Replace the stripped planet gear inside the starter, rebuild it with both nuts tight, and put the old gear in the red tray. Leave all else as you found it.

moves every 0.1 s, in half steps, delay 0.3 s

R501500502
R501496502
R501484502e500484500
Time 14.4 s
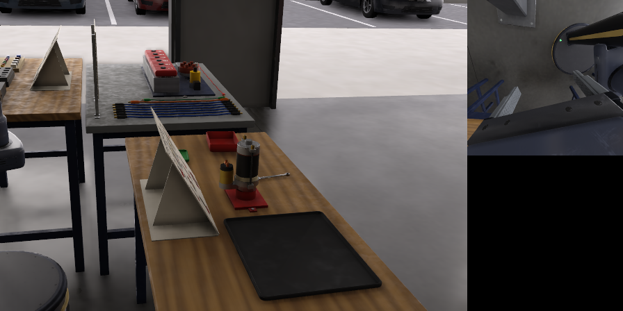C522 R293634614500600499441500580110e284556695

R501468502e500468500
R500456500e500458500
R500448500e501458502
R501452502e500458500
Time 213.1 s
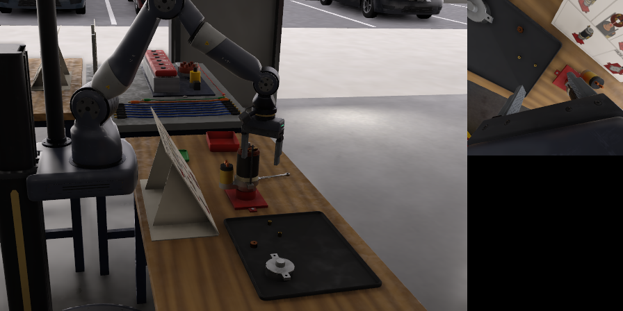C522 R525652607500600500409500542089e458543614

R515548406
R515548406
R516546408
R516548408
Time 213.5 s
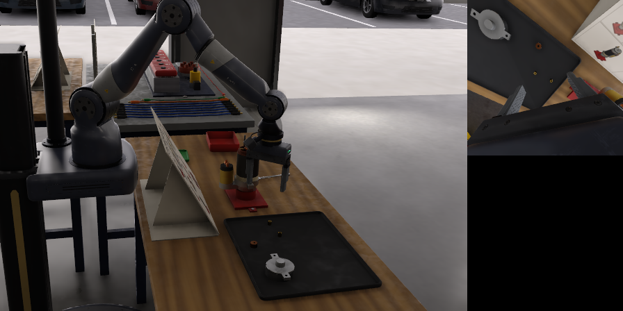C522 R529663586500600500409500542089e466551603

R516548408
R516546408
R514546408
R512542420
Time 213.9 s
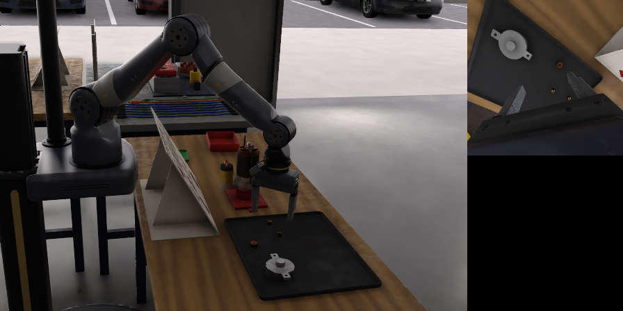C522 R532674565499600500409499542089e472562591

R510532439
R504516465
R500504489
hold
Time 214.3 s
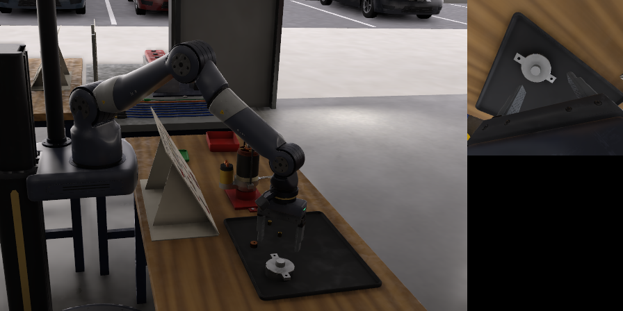C522 R535684545499600500409499542089e476577580

hold
hold
hold
R499496503
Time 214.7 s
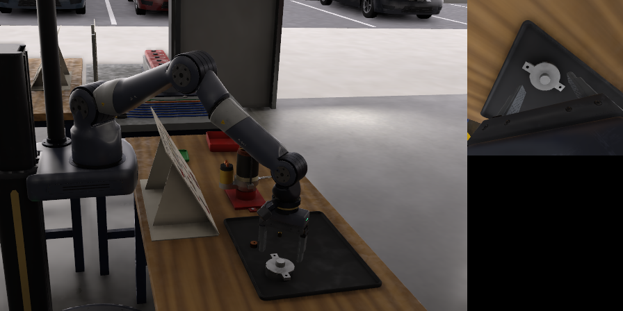C522 R536687541500600500409500542089e476581577

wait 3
R499516503
R499536503
R498546501
R498548501
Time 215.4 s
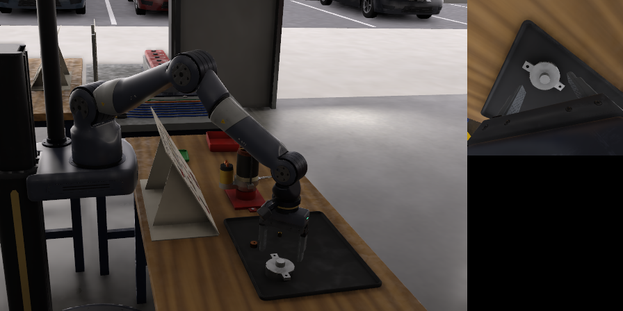C522 R536686541500600500409500542089e476580577

R498538501
R498522501
R498508501
hold
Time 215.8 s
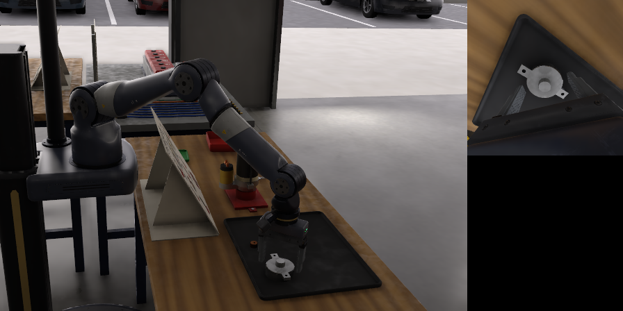C522 R536696541500600500409500542089e478587576

R498498501
R498498501502502499460
R498498501502500499460
R498498501500500500460
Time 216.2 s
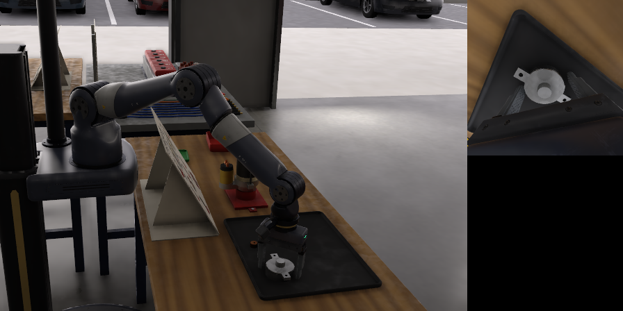C522 R536699541500600500409500542089e479589576

R498498501500500500460
R498498501500500500490
R498498501500500500490
R498498501500500500490
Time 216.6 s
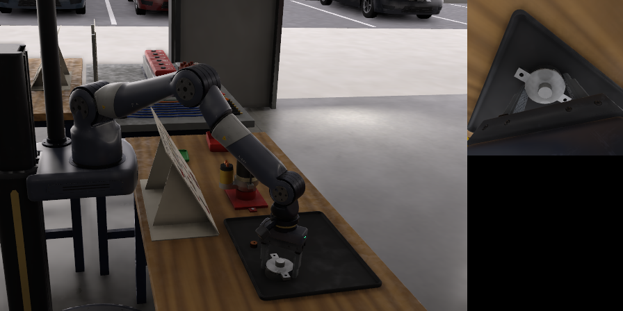C522 R536699541500600500410500543072e479589576

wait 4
R498482501
R498464505
R495442522
R490432546
R486434572
R482442587
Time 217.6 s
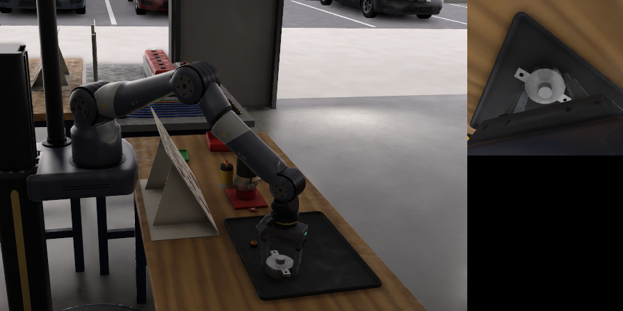C522 R536695541500600500410500543071e478586576

R481446594
R482446591
R482446591
R482446593
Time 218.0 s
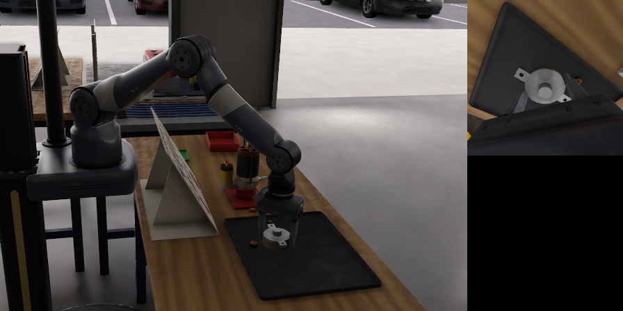C522 R534682556500600500410500543071e475570585

R482446593
R482448591
R482446591
R483446591
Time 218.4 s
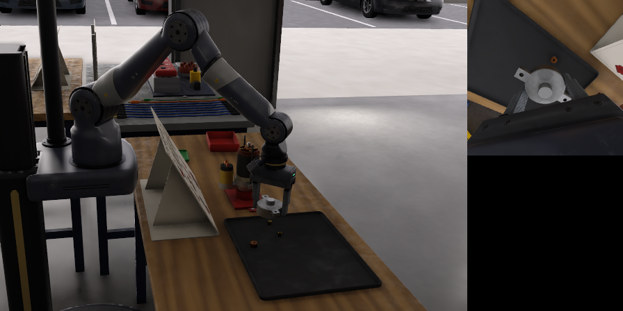C522 R530671576500600500410500543071e470557597

R482446591500500500500
R482448591
R483448591
R482448591
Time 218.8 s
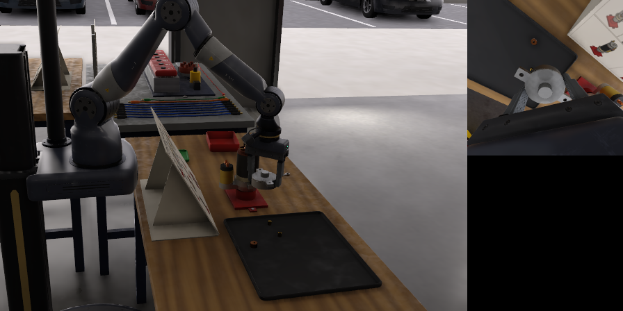C522 R527659596500600500410500543071e463547609

R481454596
R480464599
R481472600
R480478599
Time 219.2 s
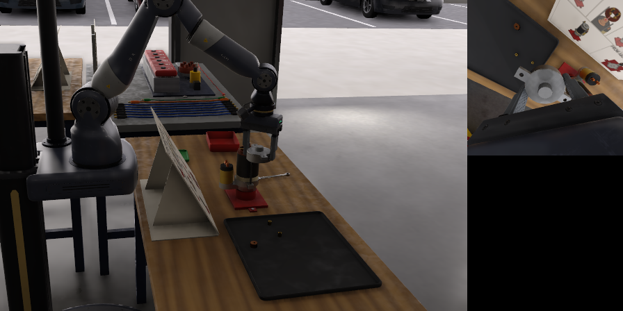C522 R523648616501600500410501543071e454540619

R481494596
R485514583
R492540550
R496556515
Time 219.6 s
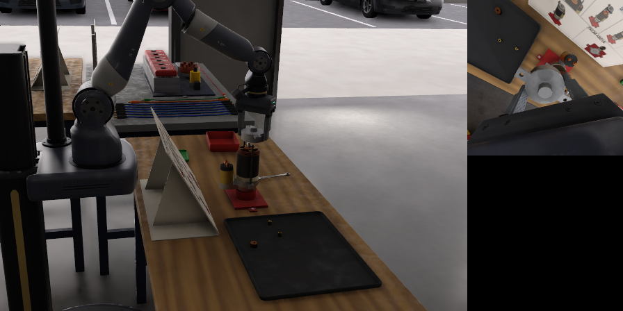C522 R519642638500600500410500543071e449537628

R498540501
R499512498500500500500
hold
hold
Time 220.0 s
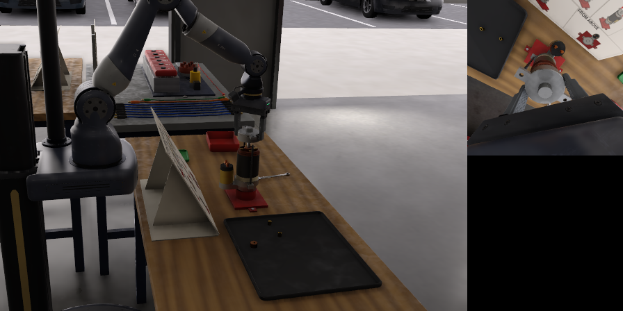C522 R517649650500600500410500543071e452540633

hold
hold
R498500496
R498500495
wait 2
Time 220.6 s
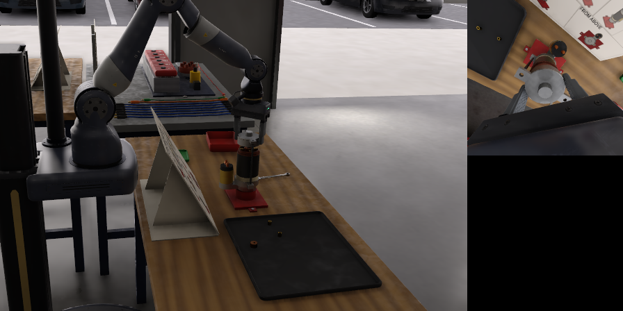C522 R518651650500600500410500543071e453540633

hold
R500500500
R500506500
R499508498
R497510499
R497508499
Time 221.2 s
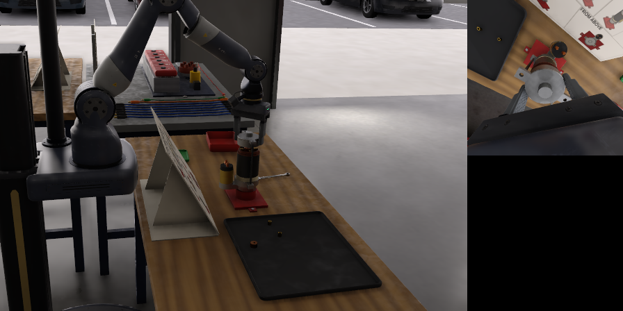C522 R517652650500600500410500543071e453540633

R499510498
R499508498
R499508498
R499508498
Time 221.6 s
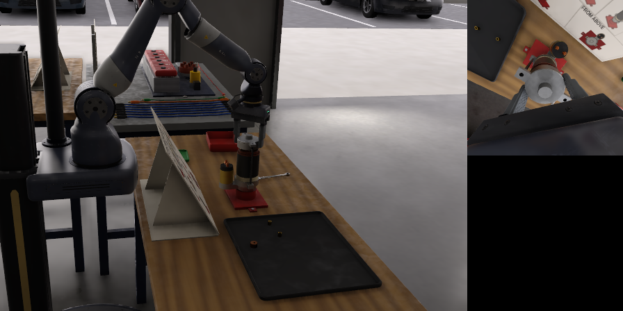C522 R517654650500600500410500543071e454541634

R499510498
R497510499
R499512498
R499506498
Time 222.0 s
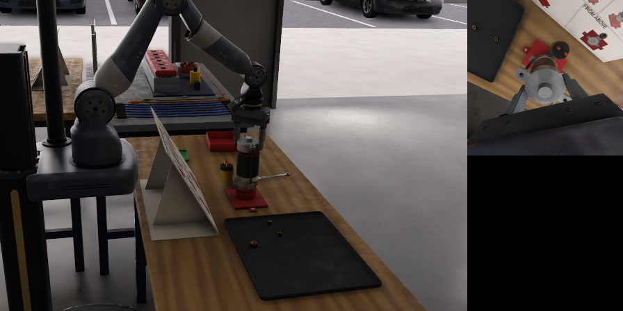C522 R518656650500600500410500543071e456542634

R499502498
hold
hold
R499498498
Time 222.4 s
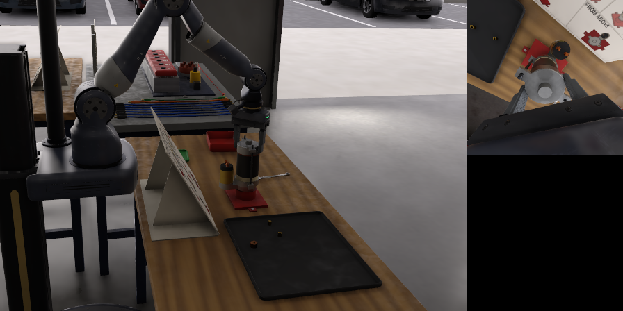C522 R518658650500600500410500543071e457543634

hold
hold
hold
R499500498500500500517
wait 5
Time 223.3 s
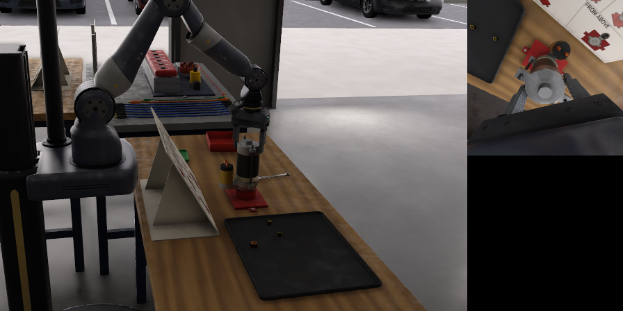C522 R518658650500600500409500543080e457543634

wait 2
R497470499
R498440496500502500500
R501422488500508500500
R508420474500514500460
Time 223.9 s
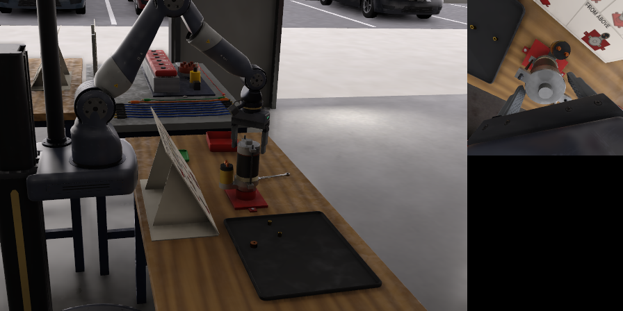C522 R517658650500600500410500543088e457543634

R519452445500524500460
R531494416500530500460
R536518403500532500460
R535526406500532500460
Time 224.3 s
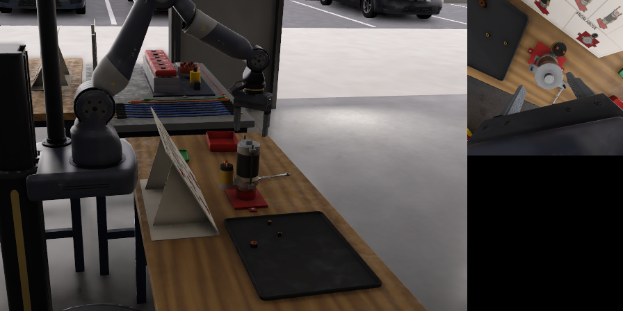C522 R519641646500600500413500550081e450538631

R531542416500534500462
R525562429500534500500
R518578448497532499500
R514588459497532499500
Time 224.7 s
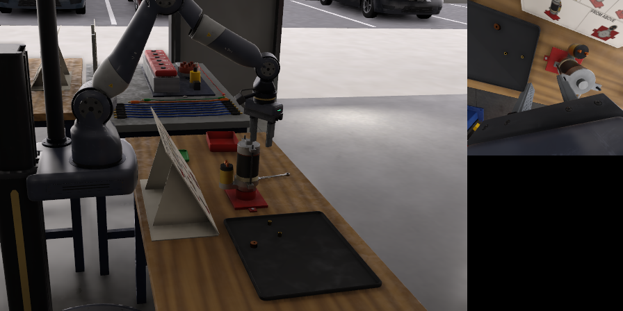C522 R526646626500600501428500569045e455540624

R512594464500532500500
R512596464500532500500
R511594465499532498500
R509594467499532498500
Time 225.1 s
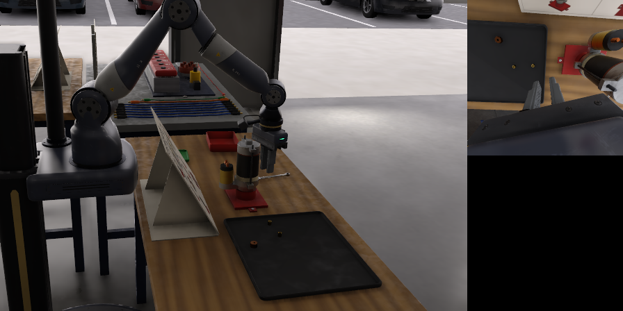C522 R531664615500600500447500585020e465548618

R509580472499528498500
R506564480500522500500
R503534488500512500500
hold
